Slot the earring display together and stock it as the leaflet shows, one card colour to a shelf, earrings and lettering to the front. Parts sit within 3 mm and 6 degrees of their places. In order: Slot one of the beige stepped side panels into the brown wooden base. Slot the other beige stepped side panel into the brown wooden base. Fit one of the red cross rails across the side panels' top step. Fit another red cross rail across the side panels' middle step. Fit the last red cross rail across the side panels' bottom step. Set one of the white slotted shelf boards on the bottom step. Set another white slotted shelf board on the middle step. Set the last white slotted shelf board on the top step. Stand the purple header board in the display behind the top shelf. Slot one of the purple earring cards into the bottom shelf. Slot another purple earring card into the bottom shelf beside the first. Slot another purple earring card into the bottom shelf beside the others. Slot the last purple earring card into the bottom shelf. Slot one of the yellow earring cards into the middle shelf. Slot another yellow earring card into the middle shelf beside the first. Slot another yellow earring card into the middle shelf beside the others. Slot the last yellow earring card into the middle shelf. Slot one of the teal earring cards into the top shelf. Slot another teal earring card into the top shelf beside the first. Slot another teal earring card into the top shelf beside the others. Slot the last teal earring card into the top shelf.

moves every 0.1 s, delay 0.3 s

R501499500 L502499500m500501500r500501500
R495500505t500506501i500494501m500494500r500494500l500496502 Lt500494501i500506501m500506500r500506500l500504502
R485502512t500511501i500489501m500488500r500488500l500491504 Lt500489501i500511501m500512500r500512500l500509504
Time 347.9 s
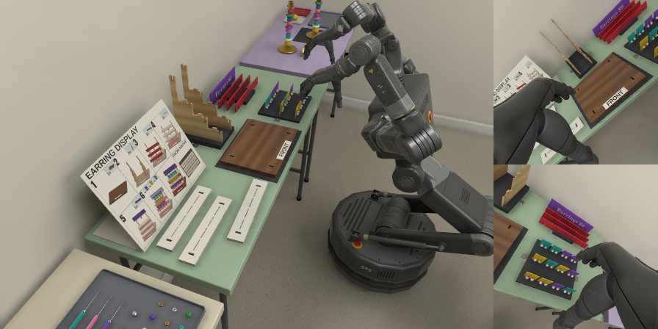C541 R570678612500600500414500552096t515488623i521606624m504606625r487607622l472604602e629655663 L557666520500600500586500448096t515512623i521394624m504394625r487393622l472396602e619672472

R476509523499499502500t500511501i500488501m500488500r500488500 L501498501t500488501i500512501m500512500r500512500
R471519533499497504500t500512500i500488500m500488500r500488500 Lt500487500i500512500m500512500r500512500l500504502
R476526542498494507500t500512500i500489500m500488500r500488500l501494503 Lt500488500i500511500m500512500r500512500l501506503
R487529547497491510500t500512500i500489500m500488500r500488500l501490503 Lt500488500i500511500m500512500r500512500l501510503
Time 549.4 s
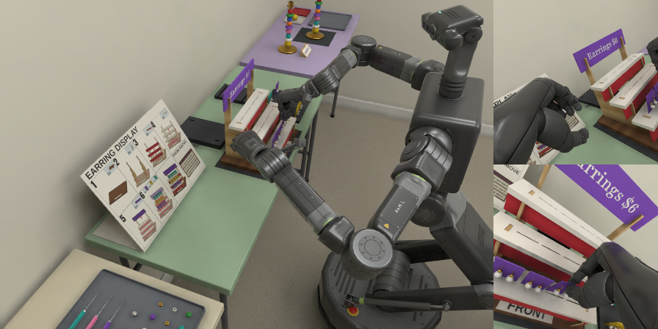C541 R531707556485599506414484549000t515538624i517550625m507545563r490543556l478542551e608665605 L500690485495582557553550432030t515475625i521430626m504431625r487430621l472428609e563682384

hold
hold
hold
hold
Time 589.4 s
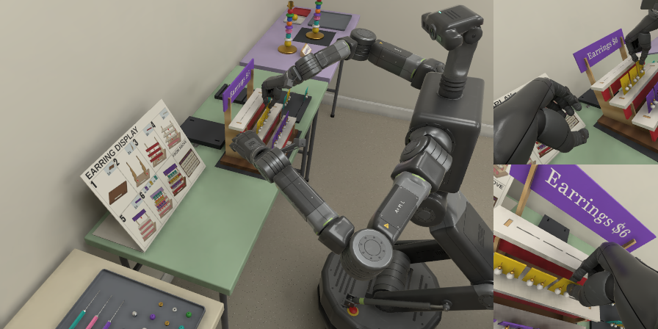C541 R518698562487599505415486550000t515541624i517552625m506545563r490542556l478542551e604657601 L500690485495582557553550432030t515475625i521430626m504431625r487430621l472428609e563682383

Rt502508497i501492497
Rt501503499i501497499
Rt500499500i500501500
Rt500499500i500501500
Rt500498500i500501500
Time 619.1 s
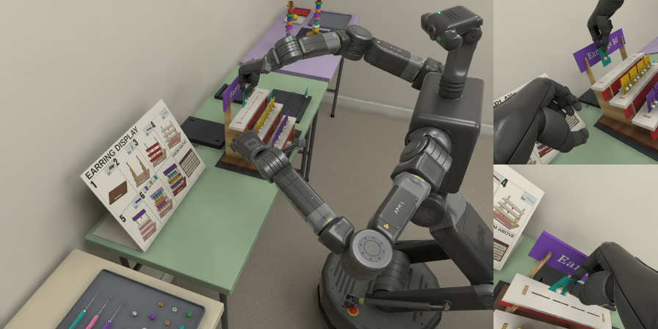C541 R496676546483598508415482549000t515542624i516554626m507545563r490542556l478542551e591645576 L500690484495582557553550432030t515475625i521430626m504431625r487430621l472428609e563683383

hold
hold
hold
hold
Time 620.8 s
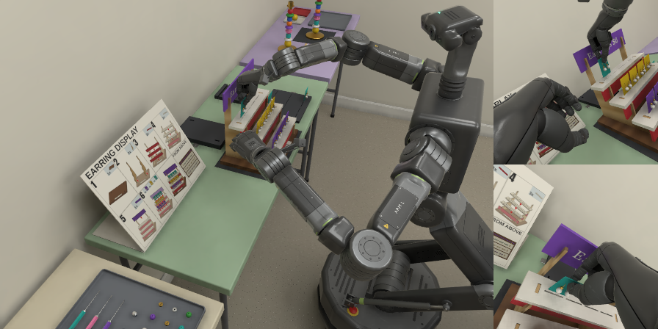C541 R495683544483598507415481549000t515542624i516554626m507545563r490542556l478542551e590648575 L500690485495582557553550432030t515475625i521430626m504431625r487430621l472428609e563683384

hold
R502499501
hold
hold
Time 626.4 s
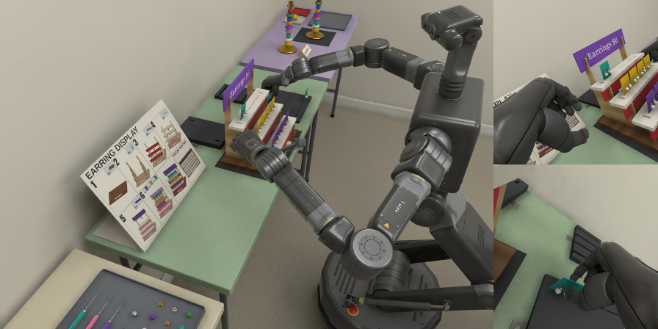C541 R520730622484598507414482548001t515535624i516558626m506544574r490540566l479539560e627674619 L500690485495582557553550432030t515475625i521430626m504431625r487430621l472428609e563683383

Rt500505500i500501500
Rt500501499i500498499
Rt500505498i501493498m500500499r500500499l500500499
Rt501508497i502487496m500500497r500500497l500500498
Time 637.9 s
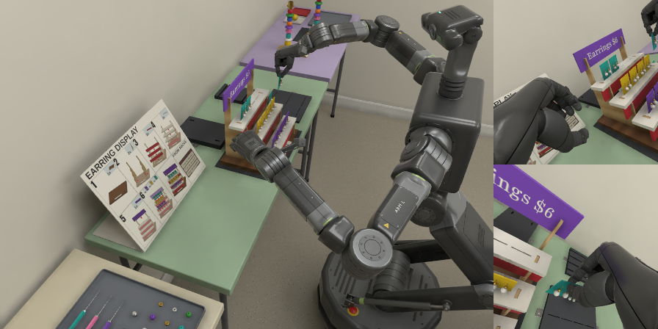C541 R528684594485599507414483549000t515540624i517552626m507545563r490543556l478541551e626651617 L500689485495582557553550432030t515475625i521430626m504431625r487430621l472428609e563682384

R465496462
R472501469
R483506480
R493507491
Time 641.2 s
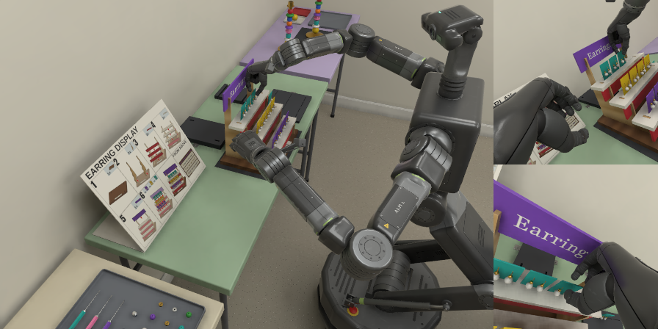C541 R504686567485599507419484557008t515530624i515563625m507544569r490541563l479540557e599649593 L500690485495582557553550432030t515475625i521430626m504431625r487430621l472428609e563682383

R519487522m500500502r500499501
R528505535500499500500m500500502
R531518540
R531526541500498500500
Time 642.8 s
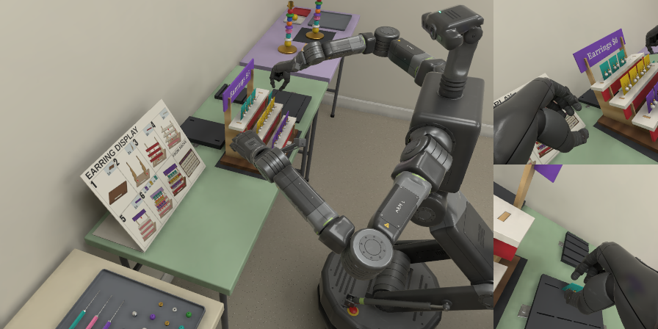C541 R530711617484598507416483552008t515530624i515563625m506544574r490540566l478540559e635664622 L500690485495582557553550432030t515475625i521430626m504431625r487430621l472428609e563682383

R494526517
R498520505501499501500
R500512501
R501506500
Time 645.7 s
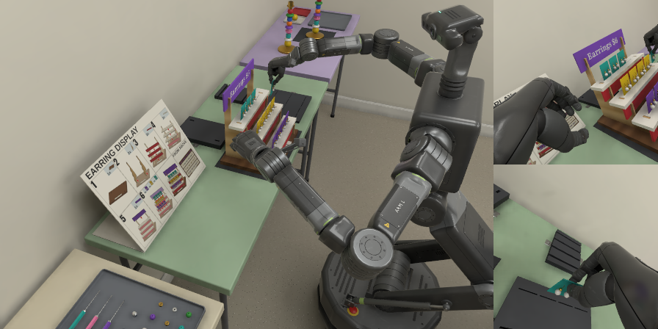C541 R527710630483598508415481549000t514540624i517552626m506544568r490540560l479540555e635665622 L500690485495582557553550432030t515475625i521430626m504431625r487430621l472428609e563682383

R497462458
R490467456
R484472455500499499500i502489496m500501499r499502499
R478478455
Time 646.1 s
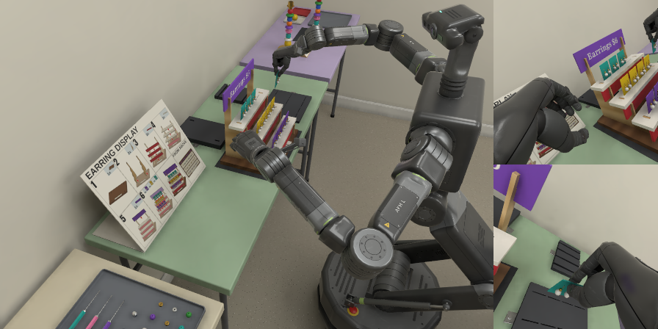C541 R529694616483598507415482549000t514540624i517551626m506544565r490540558l478541553e635656622 L500689485495582557553550432030t515475625i521430626m504431625r487430621l472428609e563682383

R474482454499500499500
R470488455
R468492458
R473500467
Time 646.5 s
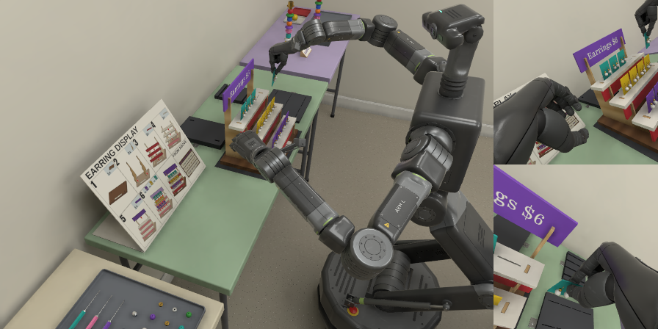C541 R523682598484599507414483549000t514539624i517551625m506545563r490542556l478542551e624650616 L500690485495582557553550432030t515475625i521430626m504431625r487430621l472428609e563682384

R480505477500499500500
R490508489
R497506497t503512496i501491497r500501500
hold
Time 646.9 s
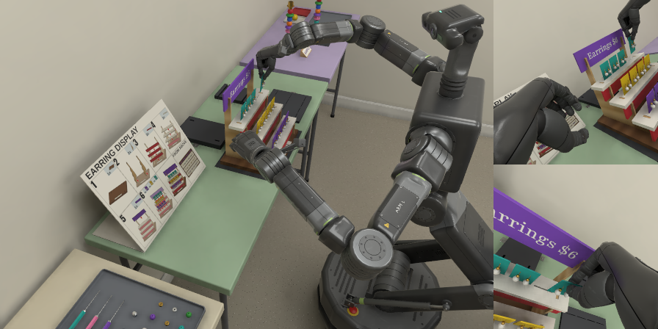C541 R511680582485599506414484549000t514539624i517550625m506545563r490542556l478542551e610647604 L500690485495582557553550432030t515475625i521430626m504431625r487430621l472428609e563682383

hold
hold
hold
R502502501498505500500
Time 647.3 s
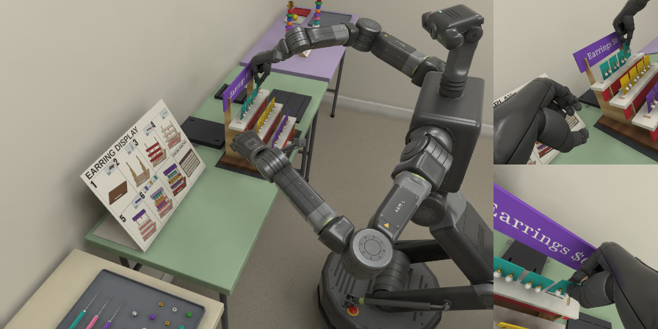C541 R508682579486599506414484549000t514539624i517551625m506545563r490543556l478542551e607648601 L500690485495582557553550432030t515475625i521430626m504431625r487430621l472428609e563682383

R502504502496508500500
R502506502497507500500
R501507501
R501508501
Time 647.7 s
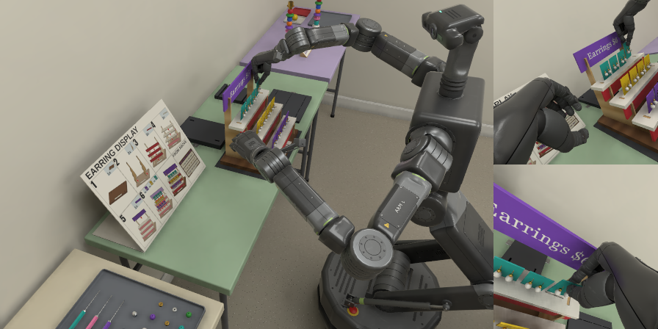C541 R508683579486599506415485550000t515539624i517551625m506545563r490543556l478542551e607648601 L500690485495582557553550432030t515475625i521430626m504431625r487430621l472428609e563682383

R501507501
hold
hold
hold
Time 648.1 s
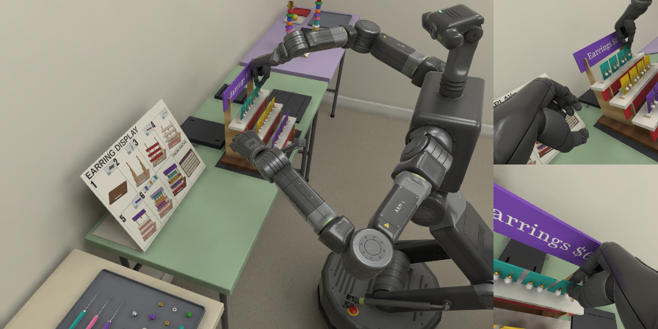C541 R508686579486599504418486556000t515539624i517551625m506545563r490543556l478542551e606649601 L500690485495582557553550432030t515475625i521430626m504431625r487430621l472428609e563682383

Rt502506498i501495498
Rt501500500i500501500
Rt500499500
Rt500499500i499502501
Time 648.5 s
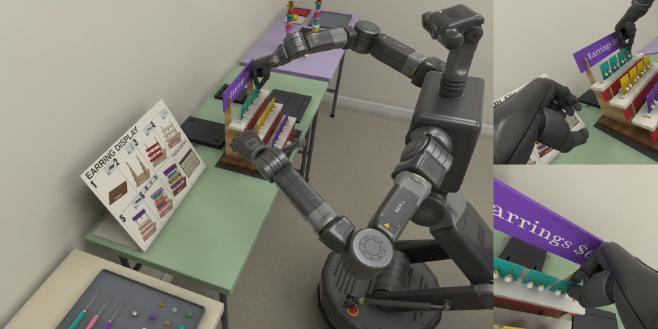C541 R508687579486599504418486556000t514539624i517551625m506545563r490543556l478542551e606650601 L500690485495582557553550432030t515475625i521430626m504431625r487430621l472428609e563682383

Rt500499500i499503501
Rt500498500i499504501
Rt500492499i498513500m500499504r500498503l500499501
Rt501487500i498518500m500498507r500497504l501497503
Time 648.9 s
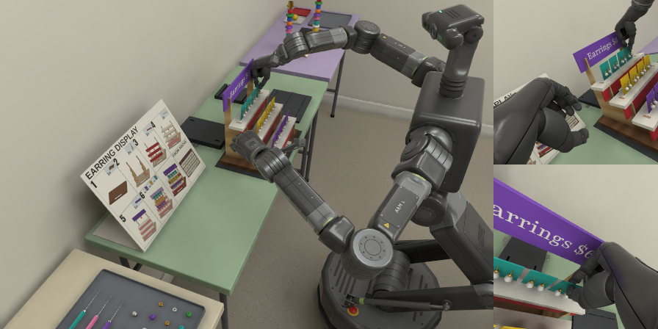C541 R508687579486599504418486556000t514536625i517552626m506545563r490543556l478542551e606650601 L500690485495582557553550432030t515475625i521430626m504431625r487430621l472428609e563682383

Rm500499507r500497504l501498505
Rt501494500i500507499r500499505
Rt500499500m500501503r500500504l500500502
Rm500500502r500501503l500500502
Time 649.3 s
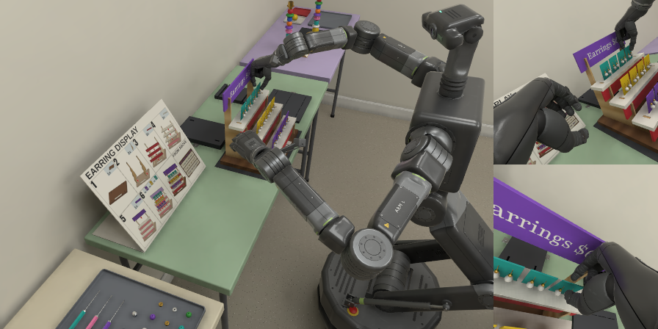C541 R508687579486599504418486556012t515527624i515566626m506543568r490540559l478539553e606650601 L500690485495582557553550432030t515475625i521430626m504431625r487430621l472428609e563682383

Rm500500502r500500502
Rm500500502r500500502l500500502
R503492501m500500502r500500502
R507480501l501500502
R519473504
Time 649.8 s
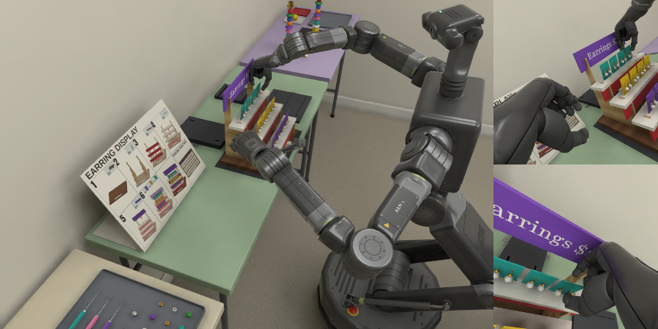C541 R508687579486599504418486556017t515524624i515570625m506543572r490540565l478539558e606650601 L500690485495582557553550432030t515475625i521430626m504431625r487430621l472428609e563682383

R538475509
R552481513
R557483514
R552487512
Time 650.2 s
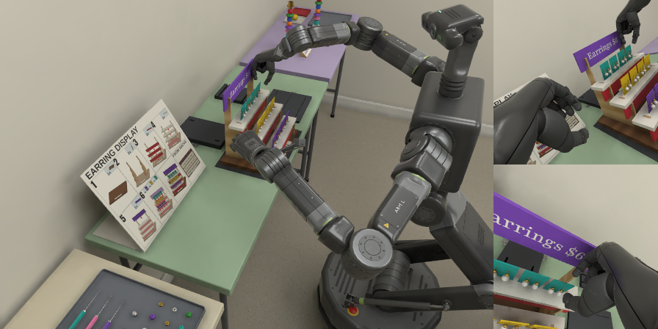C541 R513680580486599504418486556017t515524624i515570625m506543574r490540566l479539560e608647602 L500690485495582557553550432030t515475625i521430626m504431625r487430621l472428609e563682383

R542493510
R528499506
R514500503
hold
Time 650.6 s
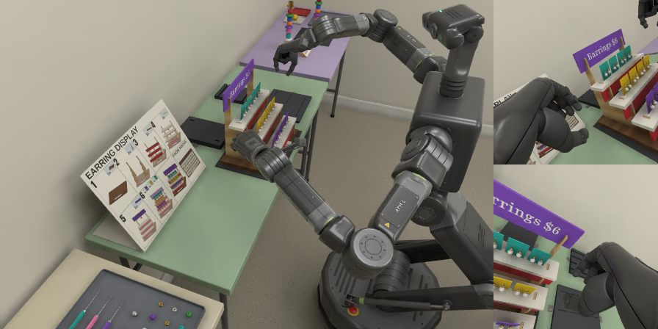C541 R533674585485599504418486556017t515524624i515570625m506543574r490540566l479539560e623644614 L501689485495582557553550432030t515475625i521430626m504431625r487430621l472428609e563682383

hold
hold
hold
R502499501
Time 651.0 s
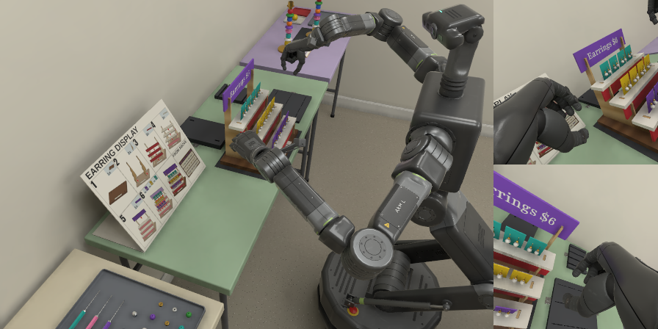C541 R538675586486599504418486556017t515524624i515570625m506543574r490540566l479539560e629645617 L500690485495582557553550432030t515475625i521430626m504431625r487430621l472428609e563682384

hold
hold
hold
hold
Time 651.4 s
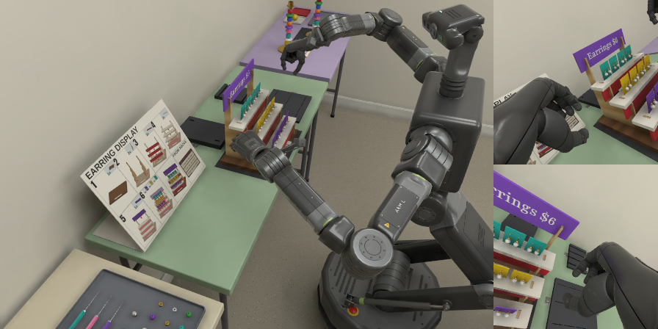C541 R538675586486599504418486556017t515524624i515570625m506543574r490540566l479539560e629645617 L500690485495582557553550432030t515475625i521430626m504431625r487430621l472428609e563682384

hold
hold
hold
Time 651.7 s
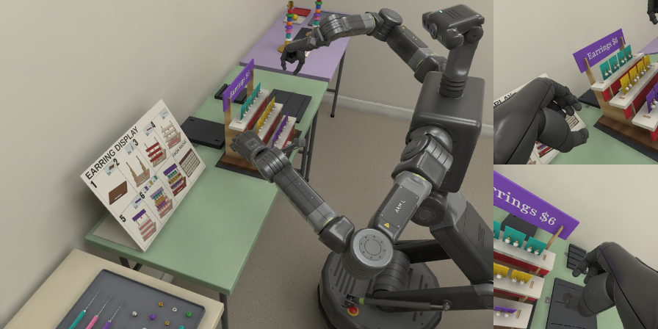C541 R538675586486599504418486556017t515524624i515570625m506543574r490540566l479539560e629645617 L500690485495582557553550432030t515475625i521430626m504431625r487430621l472428609e563682384

hold
hold
hold
R502499501
done
